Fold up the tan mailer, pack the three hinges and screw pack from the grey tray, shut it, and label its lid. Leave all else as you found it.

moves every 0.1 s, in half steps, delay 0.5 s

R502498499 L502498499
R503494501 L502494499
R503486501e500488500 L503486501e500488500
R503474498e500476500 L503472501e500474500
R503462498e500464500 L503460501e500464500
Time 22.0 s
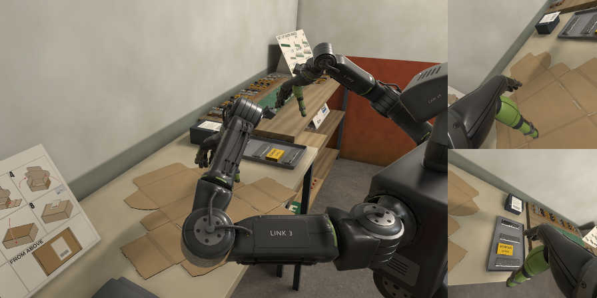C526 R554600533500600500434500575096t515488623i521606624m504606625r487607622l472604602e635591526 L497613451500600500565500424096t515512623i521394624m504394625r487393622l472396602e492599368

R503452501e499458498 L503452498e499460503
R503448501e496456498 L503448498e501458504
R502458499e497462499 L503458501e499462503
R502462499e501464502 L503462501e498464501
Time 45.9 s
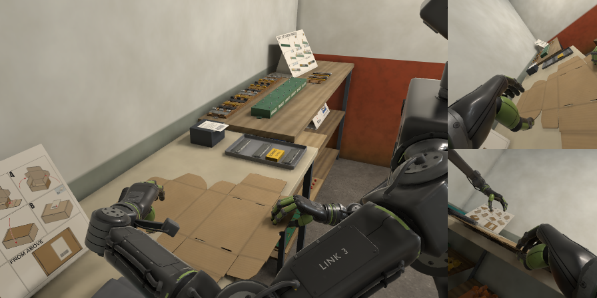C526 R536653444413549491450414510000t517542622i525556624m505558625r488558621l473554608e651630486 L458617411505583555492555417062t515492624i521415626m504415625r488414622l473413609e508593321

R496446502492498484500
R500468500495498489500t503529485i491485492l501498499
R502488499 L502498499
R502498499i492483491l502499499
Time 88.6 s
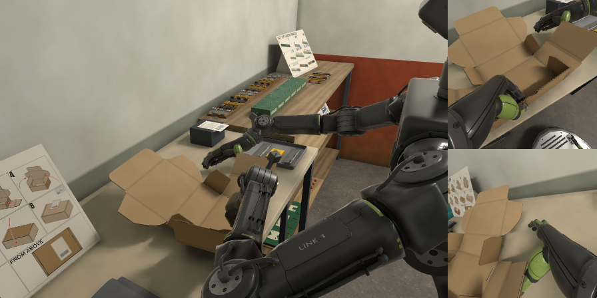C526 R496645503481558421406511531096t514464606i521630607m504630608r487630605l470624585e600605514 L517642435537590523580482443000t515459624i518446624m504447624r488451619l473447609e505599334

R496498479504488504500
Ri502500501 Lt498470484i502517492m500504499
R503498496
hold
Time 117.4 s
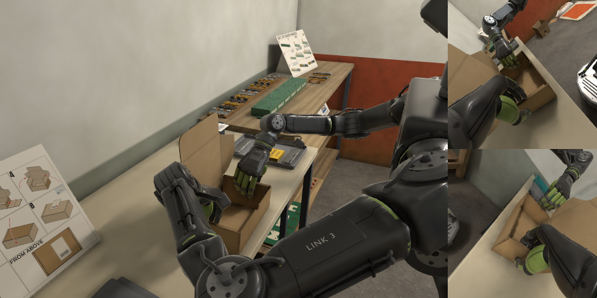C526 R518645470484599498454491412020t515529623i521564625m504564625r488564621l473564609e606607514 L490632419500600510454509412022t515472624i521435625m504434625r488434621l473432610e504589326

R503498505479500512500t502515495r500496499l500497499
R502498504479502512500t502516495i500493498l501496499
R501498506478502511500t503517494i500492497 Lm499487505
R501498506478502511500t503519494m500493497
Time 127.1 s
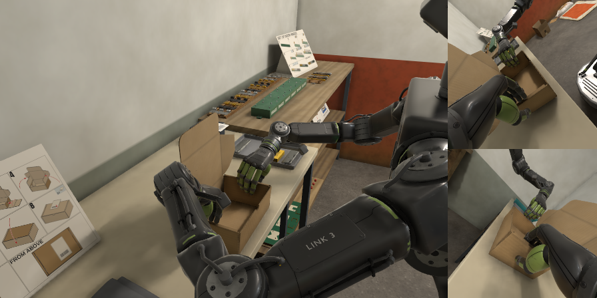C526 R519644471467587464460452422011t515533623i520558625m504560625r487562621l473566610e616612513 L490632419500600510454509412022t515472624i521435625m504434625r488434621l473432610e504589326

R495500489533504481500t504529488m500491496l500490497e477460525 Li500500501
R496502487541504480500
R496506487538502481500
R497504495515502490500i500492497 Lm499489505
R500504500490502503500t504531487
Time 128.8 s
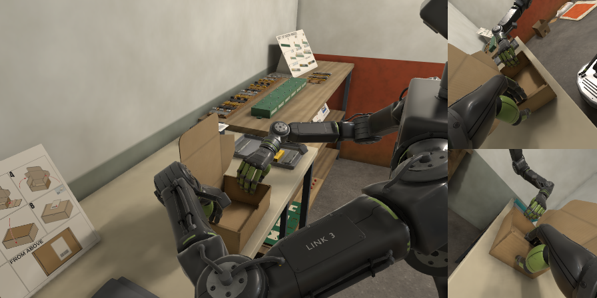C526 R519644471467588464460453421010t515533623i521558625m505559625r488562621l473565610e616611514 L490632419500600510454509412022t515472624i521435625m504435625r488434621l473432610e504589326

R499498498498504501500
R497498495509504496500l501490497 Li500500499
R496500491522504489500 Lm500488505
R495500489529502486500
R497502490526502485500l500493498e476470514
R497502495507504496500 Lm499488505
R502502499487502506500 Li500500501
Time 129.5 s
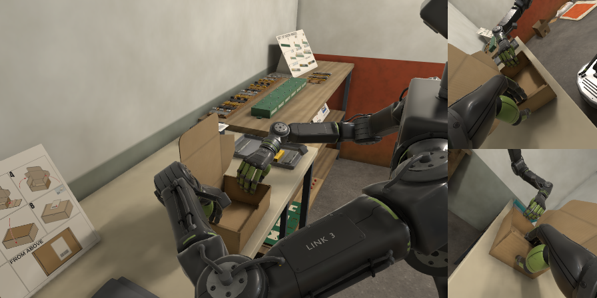C526 R519644471467587464460452422010t515533623i521558624m504559625r488562621l473566610e616611513 L490632419500600510454509412022t515472624i521435626m504435625r488434621l473432610e504589326

R503502501478502511500t504529488m500494498
R502502504477502512500
R502500504475502512500l500495499
R501500502477502512500i499494498 Lm499487505
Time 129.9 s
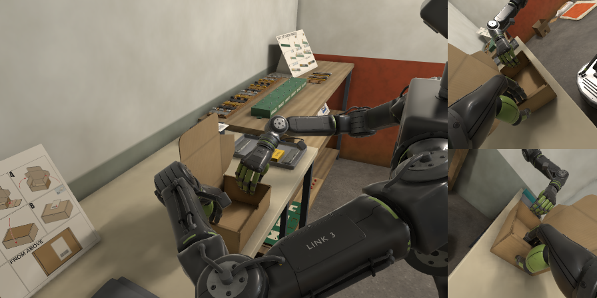C526 R519644471476595482456473414009t515533623i521557624m504558624r488560620l474561608e611605517 L490632419500600510454508412022t515472624i521435625m504435625r488434621l473432610e504589326

R500498500484504508500t504528488
R499498498493504504500
Ri500495498r500495498
hold
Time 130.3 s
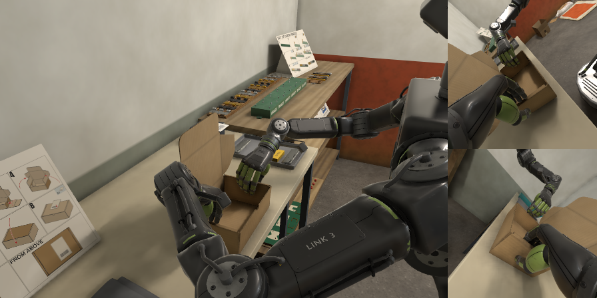C526 R519644471470591471458461418009t515533623i521557624m504558624r488561620l473564609e614608515 L490632419500600510454508412022t515472624i521435626m504435625r488434621l473432610e504589326

hold
R497498495507502496500
R496498491520502490500
R495498489525504488500l500492498
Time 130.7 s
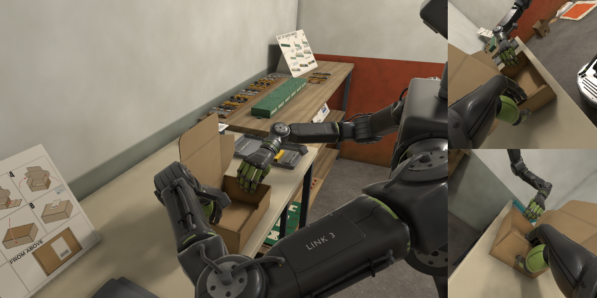C526 R519644471467587463460451422009t515534623i521557624m504558625r488561621l473567609e616611514 L490632419500600510454509412022t515472624i521435626m504435625r488434621l473432610e504589326

R496498491523504488500t504527489
R497496495507502496500l500494499
R501496497489502505500t504530488i500493499m500492497
R502496499480502510500
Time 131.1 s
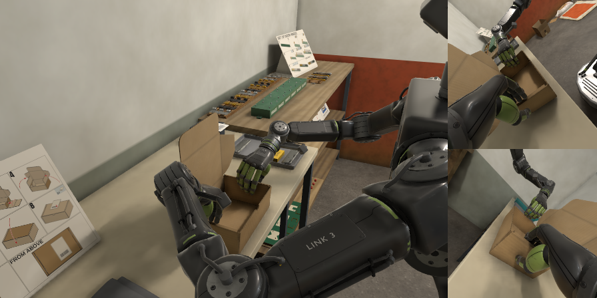C526 R519644471469590468459457419008t515534623i521557624m504558625r488561620l473565609e615610514 L490632419500600510454508412022t515472624i521435626m504435625r488434621l473432610e504589326

R501494502478502511500t504531487
R501492502478502511500e517514494
R501492502480502510500i499495498m501493497
R500494500486504507500i499496498
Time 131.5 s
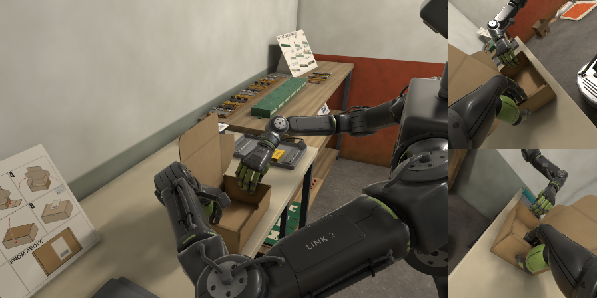C526 R519644471474594478457468416008t515534623i521556624m504557624r488559620l473562608e612606516 L490632419500600510454508412022t515472624i521435626m504435625r488434621l473432610e504589326

Lm499486504
R497492499
hold
hold
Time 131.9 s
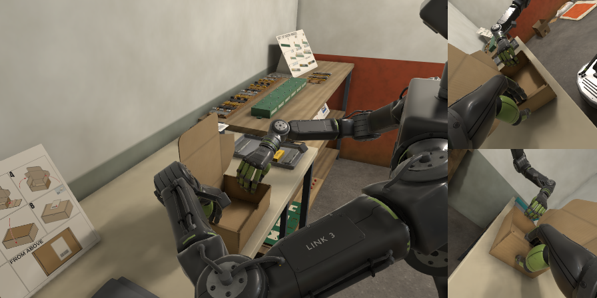C526 R519644471469589467459456420006t515534624i521554625m503556624r488560620l473565609e615609515 L490632419500600510454508412022t515472624i521435626m504435625r488434621l473432610e504589326

R496494497504504500500 Li500500499
R496498496515504495500
R496498493519504493500 Lm499486505
R496500491520504490500
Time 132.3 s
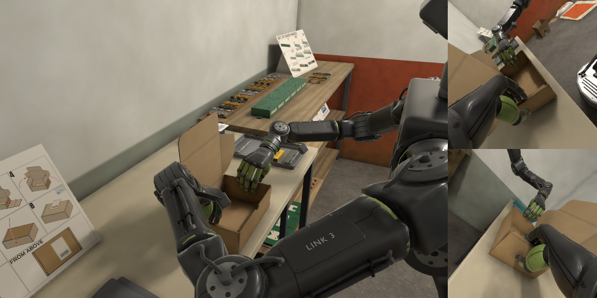C526 R519644471468587463460452422007t515534624i521555624m504556625r488560620l474566609e616610514 L490632419500600509454508412022t515472624i521435626m504435625r488434621l473432610e504589326

R495502489522502489500t504529487
R496504488522502489500l500493498
R496506488521502488500
R496508488522502487500 Li500500501
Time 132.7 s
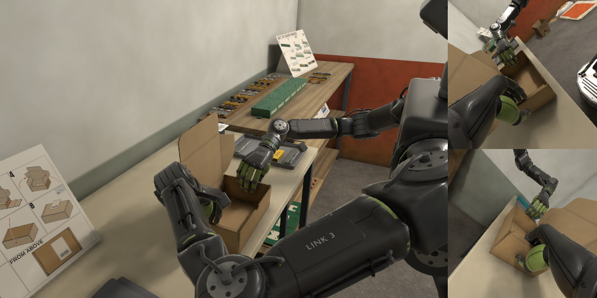C526 R519644471471591471458461418006t515535624i521555624m504556625r488560620l474564609e614608516 L490632419500600509454508412022t515472624i521435625m504434625r488434621l473432610e504589326

R496510487522500487500 Lm500486506
R496512487521500488500
R496512488512500492500
R497510490504500496500t503529487l499498500
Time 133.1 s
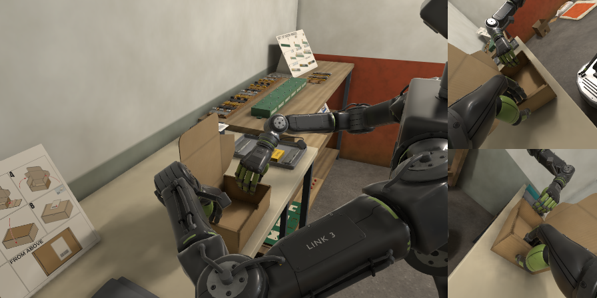C526 R519644471477596486455477414005t515535624i521555624m504556624r488559619l474561608e610604517 L490632419500600509454508412022t515472624i521435625m504434625r488434621l473432610e504589326

hold
Rl500498500 Lm499486505
Rt502523491m500495498l500498500
Rt501508498i500499500m500498500l500499500
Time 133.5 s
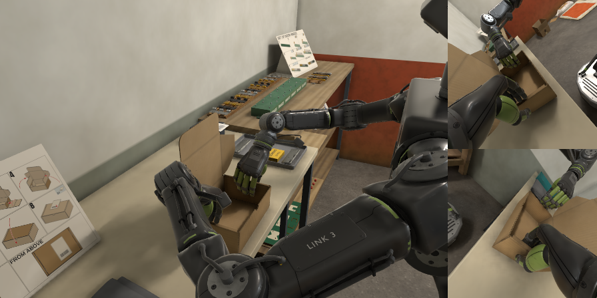C526 R518645471487599503454497411004t516535624i521554624m504555624r488557619l474557607e604601517 L490632419500600509454508412022t515472624i521435626m504435625r488434621l473432610e504589326

Rt500499500i500501500m500501500r500501500l500501500
Rt500498500i500504500m500504500r500504500l500502500
Rt500497499i500506500m500506500r500506500l499506500
Rt500497499i500508501m500508501r500506502l499508501
Ri500507501m500506501l499508501
Rm500504501r500503502
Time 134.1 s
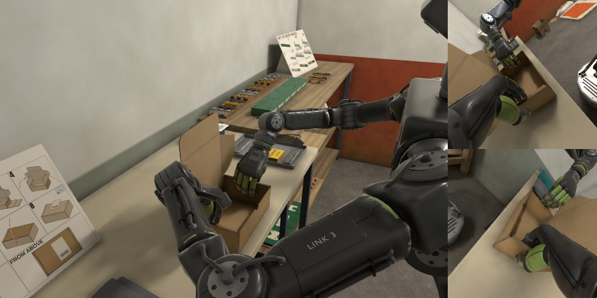C526 R518645471487599504454498411005t516535624i521554624m504555623r488557619l473556608e603600517 L490632419500600509454508412022t515472624i521435626m504435625r488434621l473432610e504589326

R503496501m500502501l500503501
R502472504497498499500t500501501
R499444507 Lm499488504
R498430510496496497500i500501500e487466511
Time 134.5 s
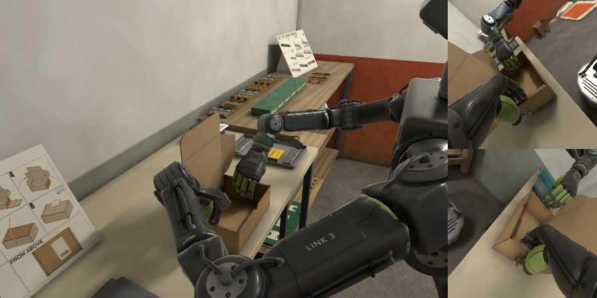C526 R518646470488599504454498411018t515527624i521560624m504561624r488562619l473562608e602601517 L490632419500600510454509412023t515472624i521435626m504434626r488434621l473432610e504589326

R499432512496496496500t500501500
R498448523492496493500
R499470530487498491500
R500494522490498494500
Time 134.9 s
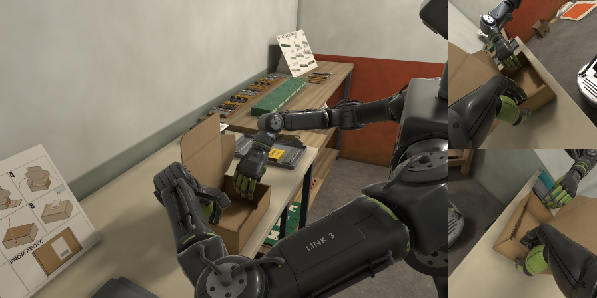C526 R518644470488599503454497411023t515527624i521564625m504565625r488565621l472568609e602600517 L490632419500600510454509412023t515472624i521435626m504434626r488434621l473432610e504589326

R503512510 L504518498
R504520503499500498500 Lm500489505
R501518502 Li500500499
R500518500
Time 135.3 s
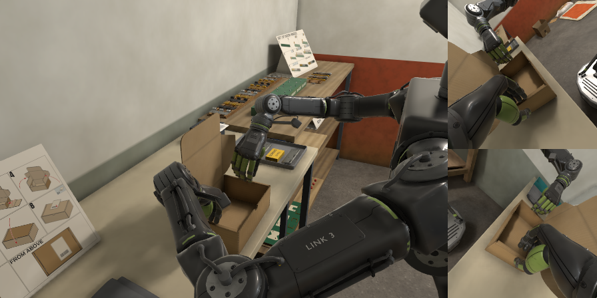C526 R518632472490600500456496410022t515528625i521565625m504565625r488565621l472568609e600594519 L490632419500600510454509412023t515472624i521435626m504434625r488434621l473432610e504589326

R502516499
R503514501m500502501 Lm499489504
Li500500501
Lm499490504
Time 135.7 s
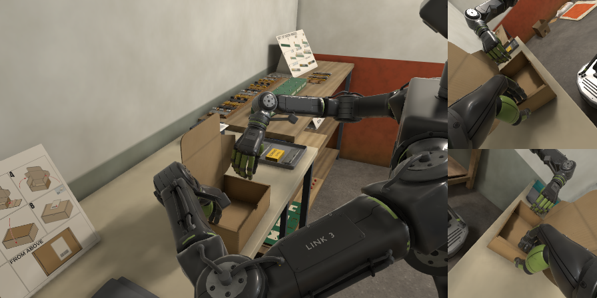C526 R518632476494600494457493410022t515528624i521565625m504565625r488565621l472568609e600595519 L490632419500600510454509412023t515472624i521435626m504434625r488434621l473432610e504589326

Rm500504503
R504508503t500494500i500507500m500511503r500507500l500507500 L504514498t500506500i500494500m500484503r500494500l500494500
R504488504t500482500i500518501m500524503r500515501l499519500 L503494496t500507500i500493500m500482503r500493500l500493500
R505464506501502497500t500480500i500519500m500526502r500520500l500517500 L502468495m500481503
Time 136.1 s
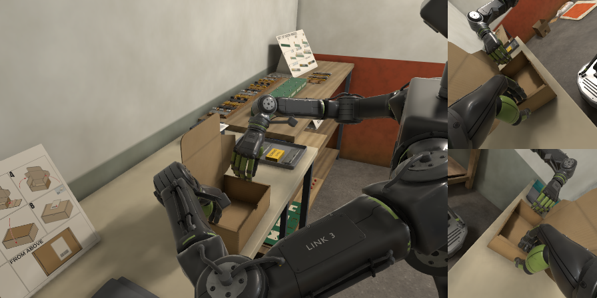C526 R518634476494600494457492410021t515528624i521565625m504563623r488565621l472568609e600595519 L490632419500600510454509412023t515472624i521435625m504433626r488434621l473432610e504589326

R510452511501512497500i500513500m500520500r500513500l501510500 L498446487501490497500m500499499e498474483
R519458520503524496500m500504499r500507500 L497442475503476492500m500509497e505472466
R529480531504540494500t500498500m500497499l500503500 L494452461506462486500m500511497e518478446
R535500543503554492500 L489462452509450482500
R536512558503560492500 L488470448510442479500
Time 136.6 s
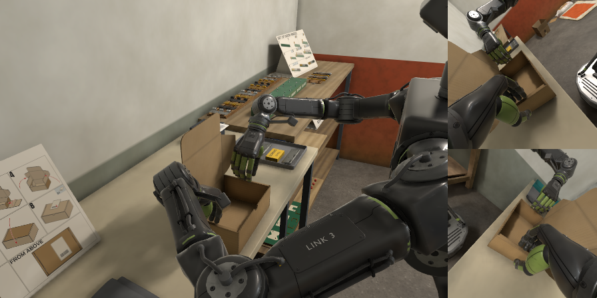C526 R518634476494600494457492410028t515525625i521570625m504567624r488569621l472572610e601595519 L490632419500600509454508412029t515475624i521432626m504430626r488431621l473429610e504589326

R536516572504560494500 L486472449511440477500
R537518589502562495500 L480478450511442477500
R538520604501562497500 L476488452509442478500
R537520611500562500500 L471494454509442478500
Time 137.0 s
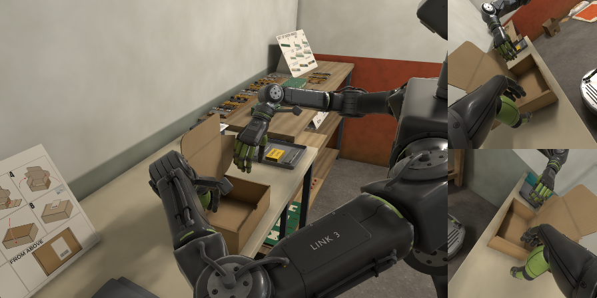C526 R521626481497600497441495419065t515507624i521586625m504589625r488586622l473587610e606591522 L488621414505599511469512406037t515479624i521428626m504425626r488427621l473425610e505583318

R536520614500562500500 L466500454508444476500
R536520614502562499500 L464502455507444474500
R536520614502562499500 L463504456508442476500
R536520609502560499500e531476500 L464504455508442476500
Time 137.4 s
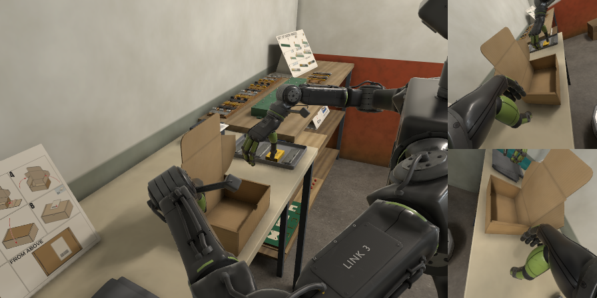C526 R529629497501600499411500454064t515507625i521586625m504587625r488586622l472589609e623587526 L485615403514596523515521403036t515479624i521428626m504427625r488427621l473425610e514579302

R535518603502556499500e518484500 L466504454508442476500
R528514584500546500500 L467502456508444476500
R521510561500536500500 L469500460506448477500
R512504532503520501500 L474500466506456481500
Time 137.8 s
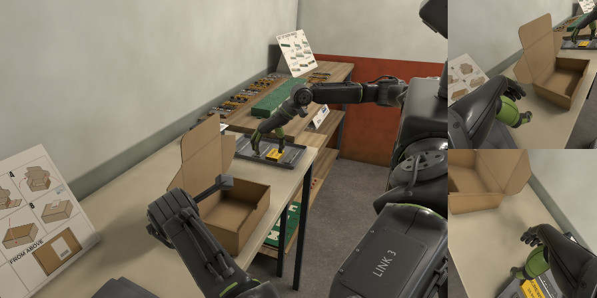C526 R536633518501600498400501493064t515507625i521586625m504587625r488586622l472589609e636583526 L479615395519592534553520417036t515479624i521428626m504427625r488427621l473425610e522575293

L481500476505468487500
L493500486503482492500
hold
hold
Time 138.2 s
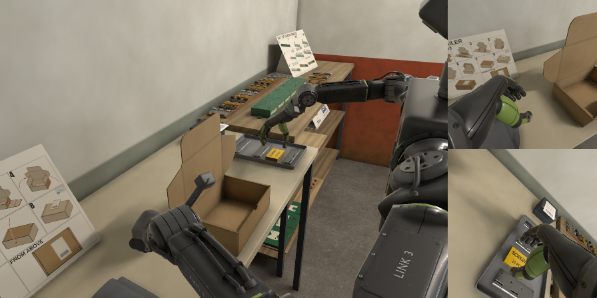C526 R544638543501600498408502539064t515507625i521586625m504587625r488586622l472589609e641579526 L470615385517585549588509453036t515479624i521428626m504427625r488427621l473425610e527571288

hold
hold
hold
hold
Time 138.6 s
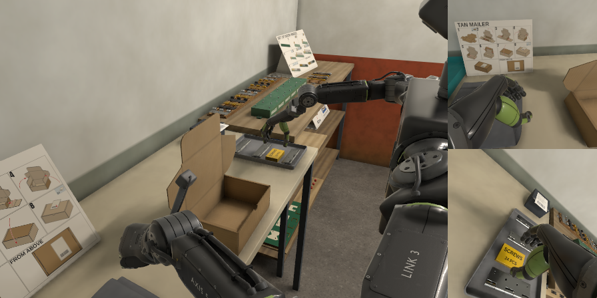C526 R545639548500600499412501547064t515507625i521586625m504587625r488586622l472589609e642579526 L465616380514582556597500477036t515479624i521428626m504427625r488427621l473425610e529570287

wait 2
Rt500498500i500503500m500501500r500499499
Rt500492500i501509501m500506501r500484495l501492501
Rt500486500i502512501m501513501r501463480l504468496
Rt500484498i503515498m502516500r502458456l507451474
Ri502510498m502513499r502473453l505462454
Rr501491472l502485458
Rl500500480
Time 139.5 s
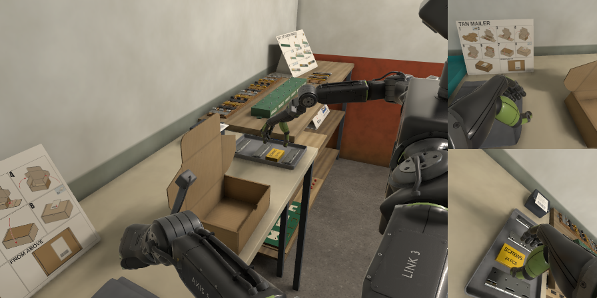C526 R545639548501600499412501547067t515506625i521588626m504587625r488585621l472589609e642579526 L465616380514582556597500477036t515479624i521428626m504427625r488427621l473425610e529570287

Rr500500498l500502493
Rt500499500r500500498l500501497
Rr500500498l500500498
Rr500500498l500500499
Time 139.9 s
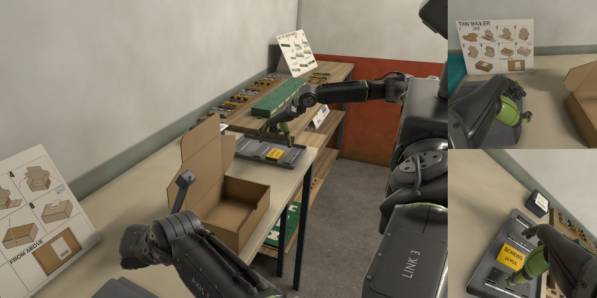C526 R545639548501600499412501547096t515489623i524605624m506605625r490540573l479537574e642579526 L465616380514582556597500477036t515479624i521428626m504427625r488427621l473425610e529570287

hold
Rr500500498
Rr500501499
Rr500501499
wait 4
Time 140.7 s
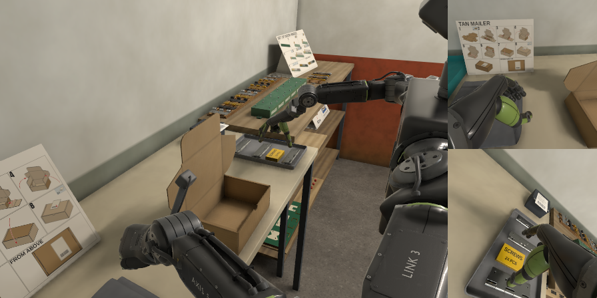C526 R545639548501600499412501547096t515488623i524606624m506606625r490540567l478539560e642579526 L465616380514582556597500477036t515479624i521428626m504427625r488427621l473425610e529570287

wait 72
Rt500509501i500496501m500495500
Rt500517501i500488501m500487500
Rt500516501i500487500m500487500
Rt500507500i500489499m500487500
Rt500505500i500496500m500495500
Ri500495500m500495500
Rt500506500m500499500r500500499
Rt500501500i500497500m500498500
hold
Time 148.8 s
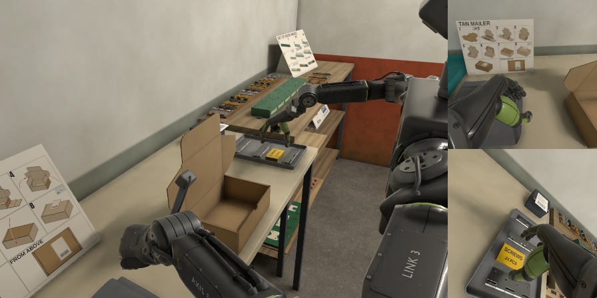C526 R545639548501600499412501547081t515500624i524596626m506597625r490540566l478539560e642579526 L465616380514582556597500477036t515479624i521428626m504427625r488427621l473425610e529570287

hold
Rm500499500
hold
hold
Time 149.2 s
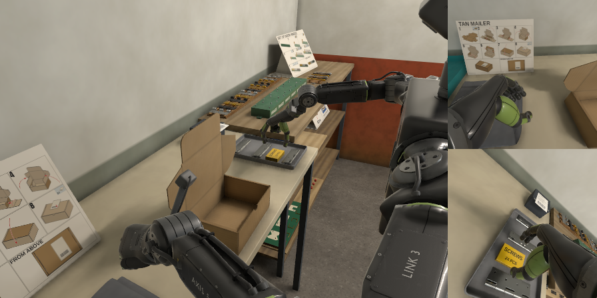C526 R545639548501600499412501547065t515508624i524587625m506588625r490540566l478539560e642579526 L465616380514582556597500477036t515479624i521428626m504427625r488427621l473425610e529570287

hold
R502500499
R503520501
R501542502500498500500
R499544503
R499534503
R501526502
R502520499500500500500
R504512498
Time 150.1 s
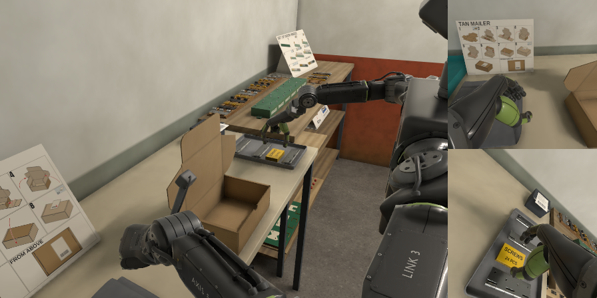C526 R545641548501600499412501547064t515507624i524586625m506586625r490540566l478539560e641580526 L465616380514582556597500477036t515479624i521428626m504427625r488427621l473425610e529570287

hold
hold
hold
hold
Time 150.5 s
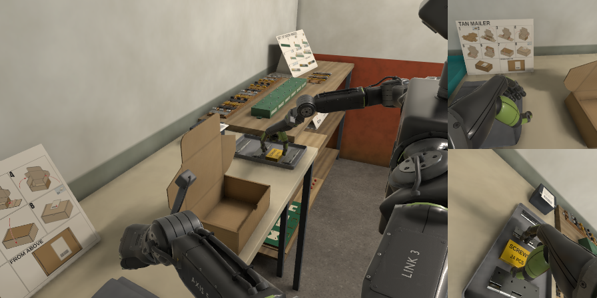C526 R545649548501600499411501546064t515507624i524586625m506586625r490540566l478539560e640583525 L465616380514582556597500477036t515479624i521428626m504427625r488427621l473425610e529570287

Rt500506500i500495500m500495500
hold
Rt500506500i500495500m500495500
Rt500505500i500495500m500495500
Ri500495500m500495500
Rt500504500i500495500m500495500
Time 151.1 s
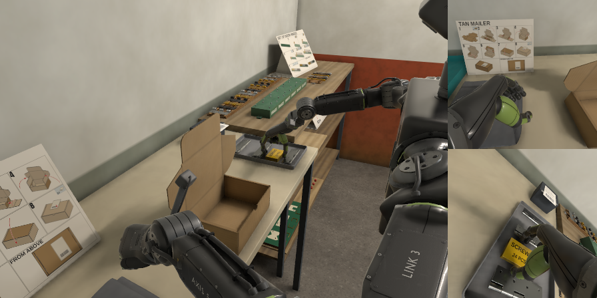C526 R545651548501600499411501546063t515508624i524586625m506586625r490540566l478539560e640584525 L465616380514582556597500477036t515479624i521428626m504427625r488427621l473425610e529570287

Rt500499500i500500501m500499500
Rt500505500i500499500m500499500l501500499
Rt501511499i500496499m500496499r500500497l501500497
Rt501515498i499493499m500494499
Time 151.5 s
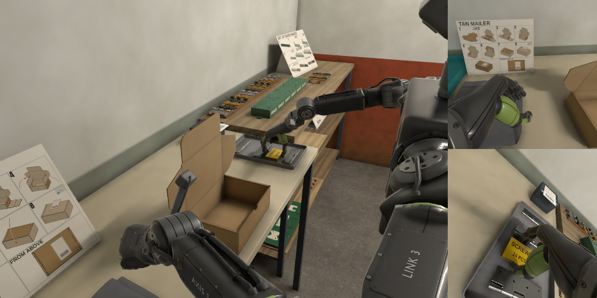C526 R545651548501600499411501546049t515515624i524579625m506579625r490540566l478539560e640584525 L465616380514582556597500477036t515479624i521428626m504427625r488427621l473425610e529570287

Rm500494498r500500497l501500497
Rt501515498i499491499m500492498r500500497l501500497
hold
R502492499r500500497l500500498
R502484499r500501497l500500498
R500478500
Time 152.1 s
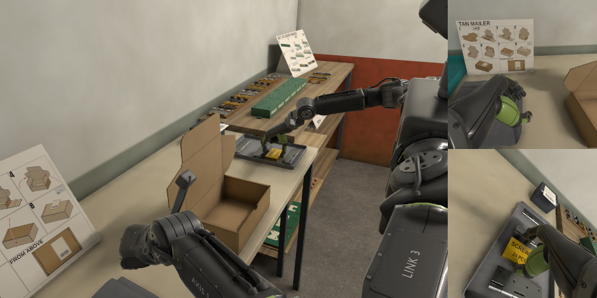C526 R545651548501600499411501546046t515516624i524577625m506577625r490540563l479539557e640584525 L465616380514582556597500477036t515479624i521428626m504427625r488427621l473425610e529570287

R502478499r500501498l500501498
R502472499
R502462499
R499454498i500492499r500501499l500501499
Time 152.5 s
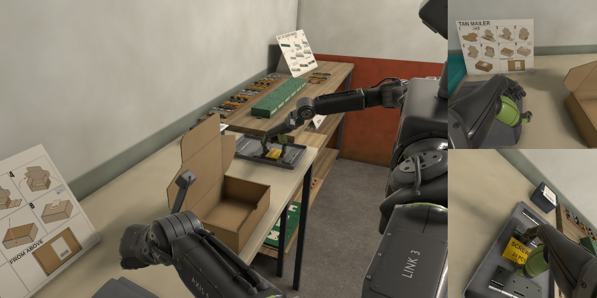C526 R545651548501600499411501546045t515516624i523577625m506577625r490540560l479539554e640584525 L465616380514582556597500477036t515479624i521428626m504427625r488427621l473425610e529570287

R501454497
R502470499
R502486499r499501499l500501499
R502496499
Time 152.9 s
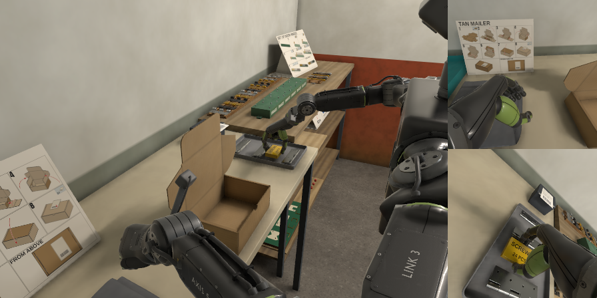C526 R545647548501600499411501546045t515516624i523577625m506577625r490541558l479540552e640582525 L465616380514582556597500477036t515479624i521428626m504427625r488427621l473425610e529570287

hold
hold
hold
R492490466500480500500
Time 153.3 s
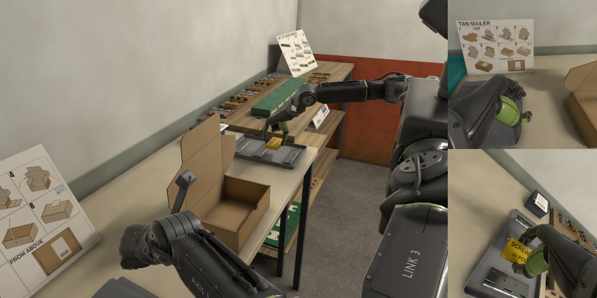C526 R545638548501600499411501546045t515516624i524577625m506577625r490542557l478541551e641580526 L465616380514582556597500477036t515479624i521428626m504427625r488427621l473425610e529570287

R482482428500458500500
R476478407500446500500
R474476397500440500500
R472474393498438501500
R472474393498436501500e462510503
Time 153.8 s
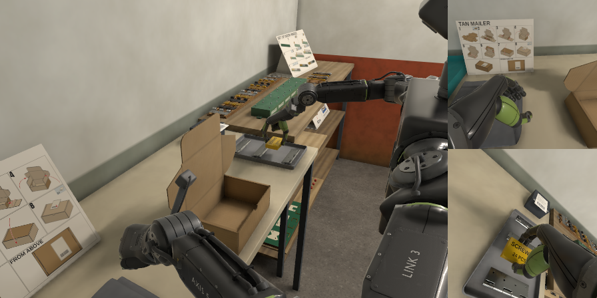C526 R545638548501600499411501546045t515516624i524577625m507577625r490542556l478542550e641580526 L465616380514582556597500477036t515479624i521428626m504427625r488427621l473425610e529570287

R472476398498438501500
R473476395498438501500
R472476393498438501500 L502498499
R468476391499440503500
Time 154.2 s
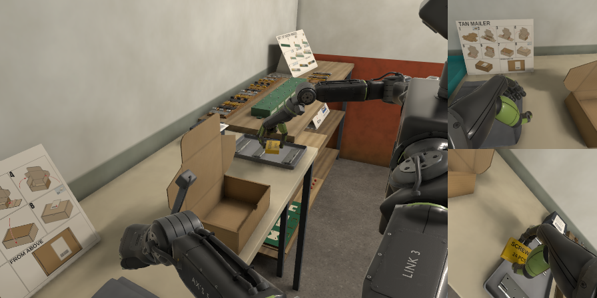C526 R541635533501600499401501517045t515516624i524576625m507577625r490542556l478542550e639580526 L465616380514582556597500477036t515479624i521428626m504427625r488427621l473425610e529570287

R460480388498446501500
R450488386500456500500e396520480
R444492387500464500500e393516473
R441496391500470500500e395516463
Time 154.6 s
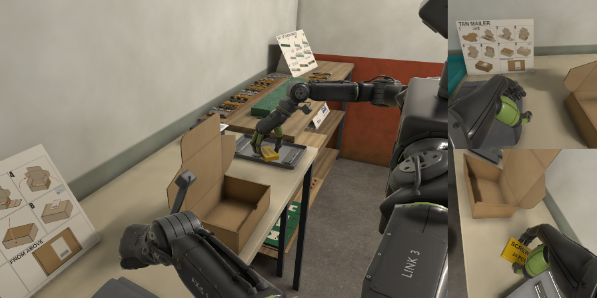C526 R534630510501600499405501470045t515516624i524576625m507577625r490542556l478542550e630584526 L465616380514582556597500477036t515479624i521428626m504427625r488427621l473425610e529570287

R441496391498472501500e396516453
R440496389498474501500e396510444
R440500392498474501500e399506436
R440506396499476503500e405502431
